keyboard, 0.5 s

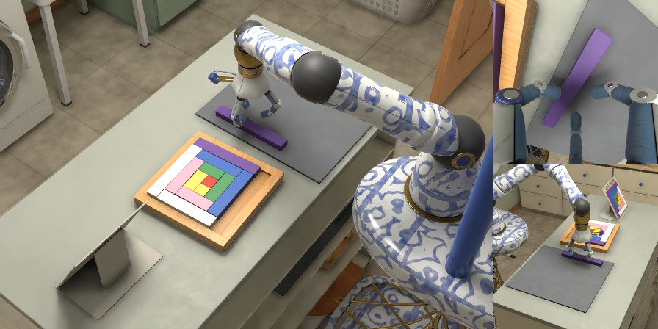R -1 1267 1277, 0 100 0, 62 0 79, 48, tips 0 -32 133, 28 16 133, -27 16 133. Base. Camera 1315, -1 75 66, 100 1 0

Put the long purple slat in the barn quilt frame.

> a2 f24 k1
